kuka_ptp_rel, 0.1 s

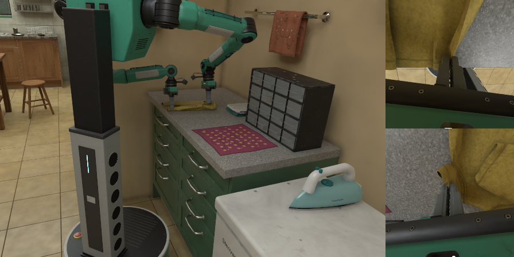R joints 80 43 -119 92 -98 66 -78, 529 -303 975, -15 -13 -98, 73 65 -20, 3. L joints 26 -1 -60 85 32 -96 14, 415 -117 939, -14 -11 -98, -73 -65 18, 3. Torso joints 904. Base. Camera -1083 -826 1485, 87 33 -38, 37 -93 5

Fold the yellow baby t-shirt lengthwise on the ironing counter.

R: PTP_REL {A1 0.09, A2 -1.86, A3 0.46, A4 -2.05, A5 1.73, A6 1.80, A7 -0.87}
R: GRIP(5.7)
L: PTP_REL {A1 -0.02, A2 0.24, A3 1.01, A4 -0.23, A5 1.24, A6 0.04, A7 -0.56}
L: GRIP(0.4)
